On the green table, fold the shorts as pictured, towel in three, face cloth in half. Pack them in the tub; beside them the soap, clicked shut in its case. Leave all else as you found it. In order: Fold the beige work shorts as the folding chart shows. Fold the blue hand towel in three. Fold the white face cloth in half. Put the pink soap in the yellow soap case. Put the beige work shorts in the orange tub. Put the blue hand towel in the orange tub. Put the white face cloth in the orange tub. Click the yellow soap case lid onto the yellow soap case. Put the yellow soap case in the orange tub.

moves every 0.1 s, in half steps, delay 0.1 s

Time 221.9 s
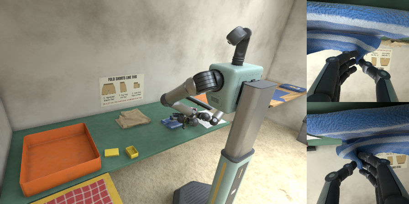C524 R596685606438525575423500436006t500488645i523511647m500512647r477510647e691629586 L563684579438524575423500437005t500511645i523490647m500489647r477491646e539617519

Lt500499500i500501500
Rt500501500i500499499m500498499 Lt500498499m500499500
Rt500503499
Rt500504499m500500501
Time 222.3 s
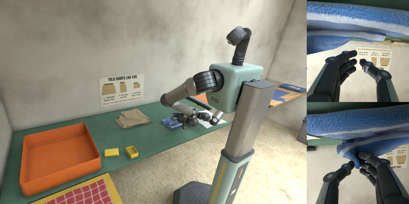C524 R596685606438525575423500436007t500484646i523511647m500508646r477510647e691629586 L563684579438524575423500437005t500513645i523489647m500490646r477490647e539617519

Rt500504499
Rm500501500
Rt500503499
Rt500503499
L496496501497500495500
L492494507490500492500
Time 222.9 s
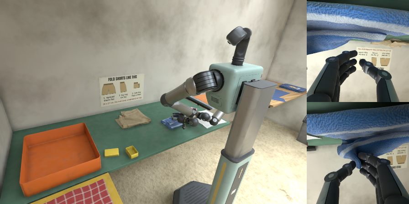C524 R596685606438525575423500436005t500487645i523510646m500510646r477510647e691629586 L563684579439525575423500437005t500512645i523490647m500490646r477490647e539617519

L490492510486500489500
L487490512484500486500
Rt500503499m500499500 L485492513483500486500
L484492515479500483500
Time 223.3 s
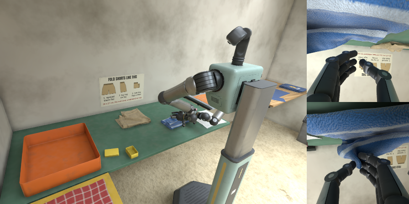C524 R596685606438525575423500436005t500488645i523510646m500511646r477510647e691629586 L561683582441538572423500437005t500512645i523490647m500490646r477490647e534613519

L487494514477500483500
Rm500499500 L484492515477500483500
L484496515478500481500
L484498517478500481500e481440522
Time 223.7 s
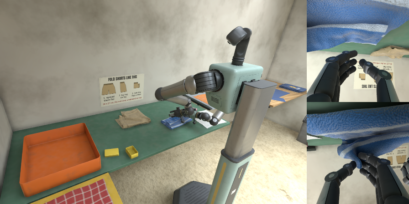C524 R596685606438525575423500436005t500488645i523510646m500511647r477510647e691629586 L558683585448557564423500437005t500512645i523490647m500490646r477490647e528607519

Rt500501499 L484500515476500480500e484440519
Rt500501500 L486500516476500480500e481448512
L487502514477500483500e482458506
Rm500498500 L487506514479500483500
